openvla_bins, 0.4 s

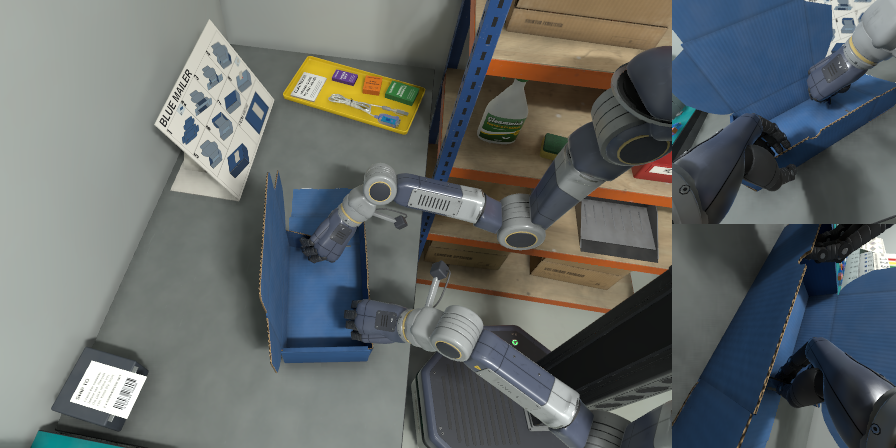R -46 55 1057, -52 14 84, -34 87 -36, 0, tips 10 38 124, 20 50 125, 5 50 124, -13 49 121, -26 48 109. L 69 180 938, -7 19 98, 99 16 4, 25, tips 15 -27 124, 21 -67 125, 4 -67 125, -12 -66 122, -27 -68 110. Base. Camera 1760, 1 -52 -85

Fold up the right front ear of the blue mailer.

128 128 127 128 128 128 0 127 128 129 128 128 128 128 128 128 128 128 128 128 128 128 128 128 128 128 128 128 41 128 124 128 128 132 128 128 132 128 128 132 128 128 132 128 128 128 128
